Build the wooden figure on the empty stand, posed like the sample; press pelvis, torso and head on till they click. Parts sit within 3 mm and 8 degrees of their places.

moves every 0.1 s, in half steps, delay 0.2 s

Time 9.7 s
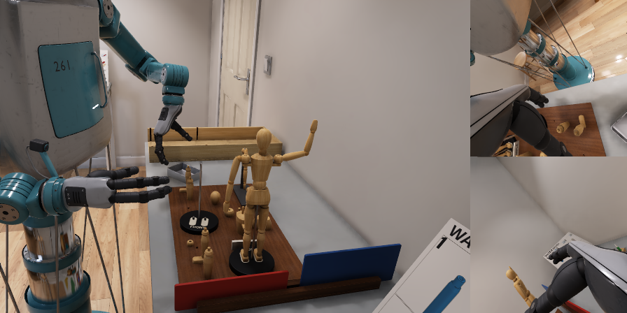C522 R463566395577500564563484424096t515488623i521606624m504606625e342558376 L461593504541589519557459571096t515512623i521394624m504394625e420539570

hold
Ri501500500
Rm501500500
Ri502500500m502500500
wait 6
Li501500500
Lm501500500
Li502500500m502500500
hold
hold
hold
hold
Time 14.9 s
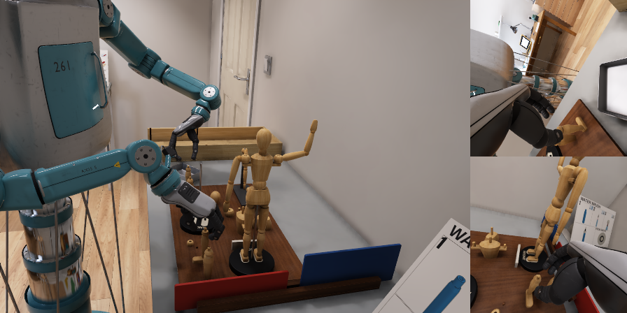C522 R488612421512595528592500460034t515523624i524572625m507572625e396569379 L466604518517587455594500535034t515478624i524429625m506429625e422537571

R502524506i500496500
R501512504t500505500i500496500m500495500
Rt500504500i500496500m500495500
Rt500504500i500496500m500495500
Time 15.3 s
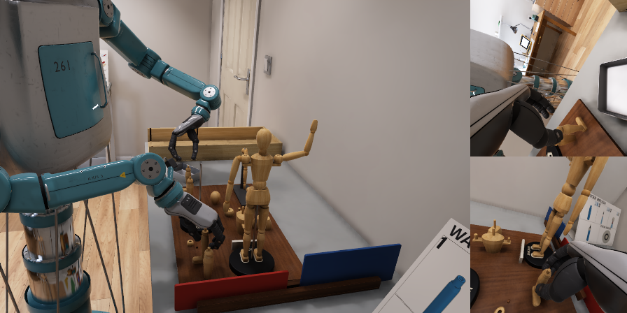C522 R489617422512595528592500460023t515528624i524567625m507566625e398568379 L466604518517588455594500535034t515478624i524429625m506429625e422537571

Rt500504500i500496500m500495500
Rt500504500i500496500m500495500
Rt500502500i500495500m500495500
Ri500499500m500499500
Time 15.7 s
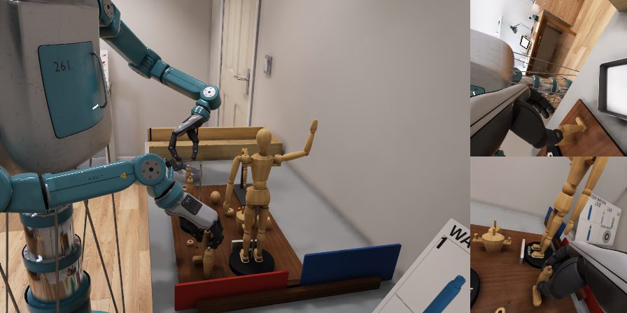C522 R489616422512595528592500460014t515532625i524563625m507561626e398568379 L466604518517587455594500535034t515478624i524429625m506429625e422537571

Rt500506498i500499499m500498499
Rt501511497i499497499m499497498
Rt501513496i499495498m499495497
R500498500
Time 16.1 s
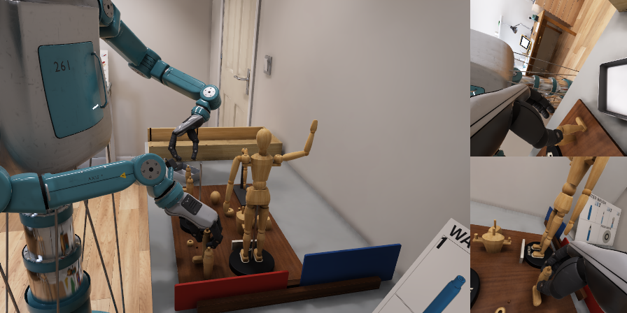C522 R489617422512595528592500460012t516533624i524562625m506560625e398568379 L466604518517587455594500535034t515478624i524429625m506429625e422537571

R500490500i499493498m500495498
R498480501
R495478504
R490482508500498500500
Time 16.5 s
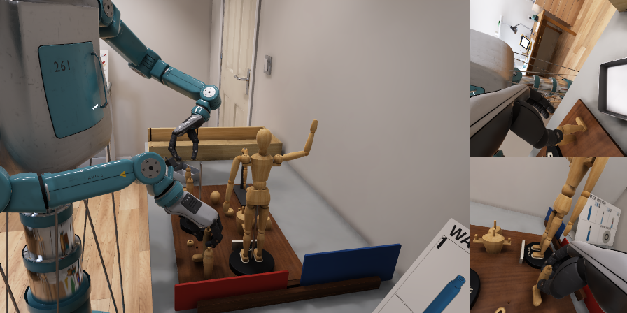C522 R489614422512595529592500460011t516534624i524562625m506559625e398568379 L466604518517587455594500535034t515478624i524429625m506429625e422537571

R478476526500488500500
R468468540500478500500
R473472542502470499500
R485480540502466499500
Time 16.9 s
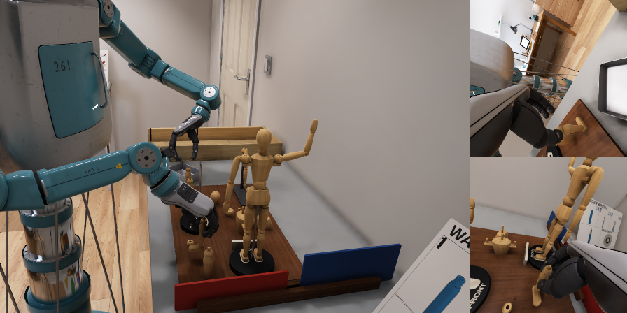C522 R484609427510595529595500468011t516534624i524562625m506559625e396568378 L466604518517587455594500535034t515478624i524429625m506429625e422537571

R495484536502462499500
R500488534502462499500
R503490531502462499500
R505492530500462500500
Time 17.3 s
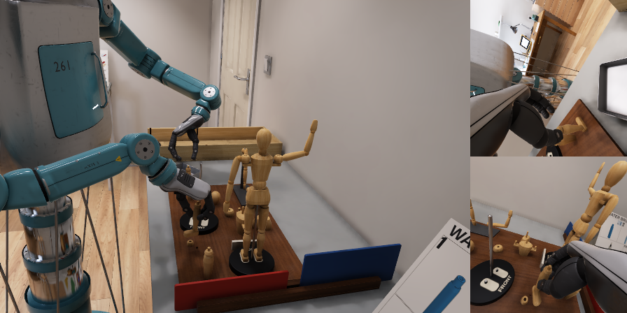C522 R482605436501595532600499498011t516534624i524562625m506559625e400566374 L466604518517588455594500535034t515478624i524429625m506429625e422537571

R507492529500462500500
R509492531502462499500
R509494531502462499500e550474485
R511494530502462499500e552472491
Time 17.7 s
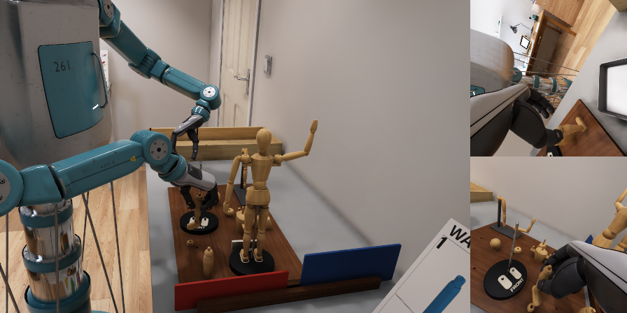C522 R483604443493595531596499527011t516534624i524562625m506559625e409562371 L466604518517588455594500535034t515478624i524429625m506429625e422537571

R513494529502462499500
R514496531502460499500
R515498533502462499500
R513498534502462499500
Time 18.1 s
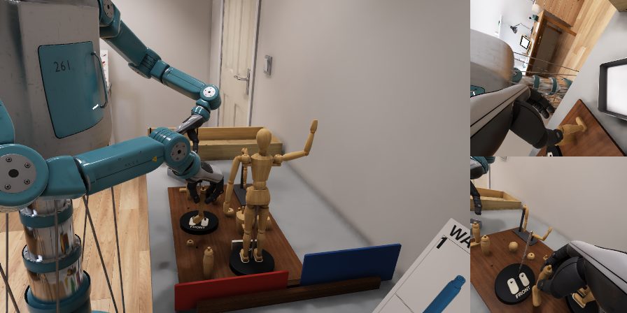C522 R485603448485595529586498550011t516534624i524562625m506559625e420557371 L466604518517588455594500535034t515478624i524429625m506429625e422537571

R512500536502462499500
R512504538502462499500
R508510538502466499500
R501516536502472499500
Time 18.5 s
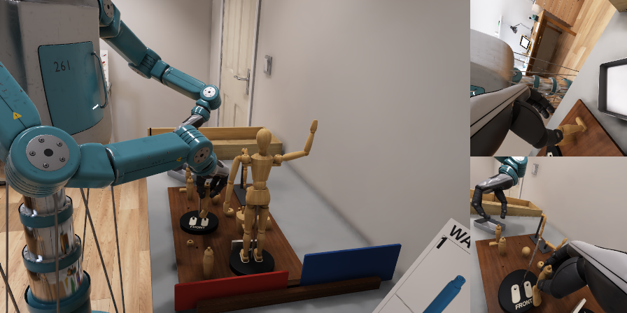C522 R488603456478594525569497572011t516534624i524562625m506559625e430551378 L466604518517588455594500535034t515478624i524429625m506429625e422537571

R495524527500482500500
R494526517
R494522507499498498500
R498514501t499511497i498493498
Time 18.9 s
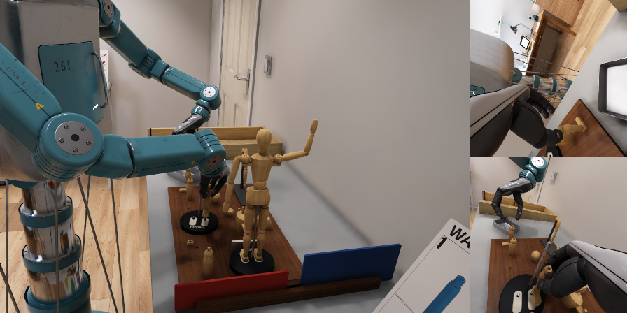C522 R488608462475594522558497581011t516534624i524562625m506559625e433550386 L466604518517588455594500535034t515478624i524429625m506429625e422537571

R500506500
hold
hold
R500502500
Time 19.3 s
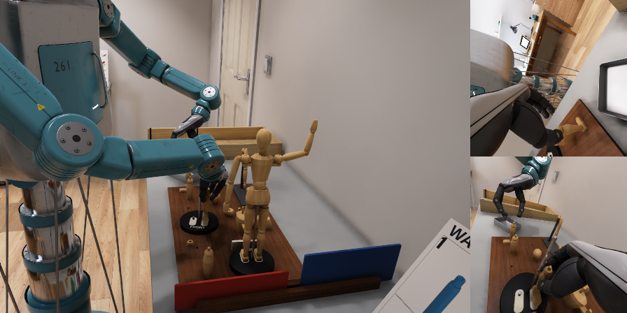C522 R487610462475594522558496582011t515534624i523562625m506559625e433551386 L466604518517587455594500535034t515478624i524429625m506429625e422537571

R498502501500502500500
R499504503500504500500
R498508501499504498500
R498510501501504497500
